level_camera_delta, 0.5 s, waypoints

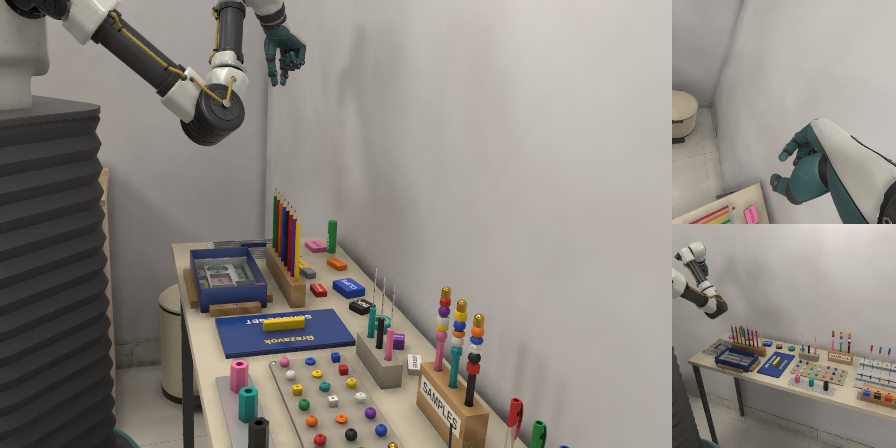R -124 117 1487, 0 100 0, 45 0 89, 10, tips 15 29 124, 16 64 126, 6 43 74, -10 40 66, -21 39 60. Base. Camera 494, 2 29 96, 100 -5 0

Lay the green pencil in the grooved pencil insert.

R487606405472501444501t500500500i499501500m500500500l500500500
